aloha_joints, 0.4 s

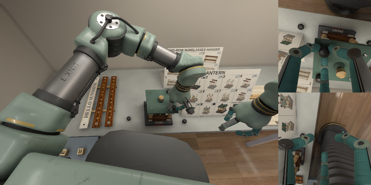R joints 102 78 -101 136 -122 109 30, 319 -352 999, -1 0 -100, -99 13 1, 53, tips 0 -35 147, 30 17 147, -30 17 147. L joints 105 -8 -110 93 -97 80 -150, 399 -126 975, -1 -1 -100, -75 67 0, 21, tips 0 18 146, 18 -9 146, -15 -9 146. Torso joints 400. Base. Head 8 50. Camera 102 8 1430, 63 9 -77, 14 -99 0
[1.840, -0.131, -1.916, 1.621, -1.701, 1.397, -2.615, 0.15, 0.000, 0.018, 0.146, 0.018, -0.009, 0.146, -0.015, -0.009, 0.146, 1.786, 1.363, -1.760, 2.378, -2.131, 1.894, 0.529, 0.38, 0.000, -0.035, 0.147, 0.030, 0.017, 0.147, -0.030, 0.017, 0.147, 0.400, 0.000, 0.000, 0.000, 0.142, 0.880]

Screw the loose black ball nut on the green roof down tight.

[1.845, -0.134, -1.920, 1.617, -1.690, 1.394, -2.768, 0.04, 0.000, 0.010, 0.142, 0.009, -0.003, 0.141, -0.006, -0.004, 0.141, 1.786, 1.364, -1.760, 2.379, -2.131, 1.894, 0.528, 0.38, 0.000, -0.035, 0.146, 0.030, 0.018, 0.147, -0.030, 0.018, 0.147, 0.400, 0.000, 0.000, 0.000, 0.142, 0.880]
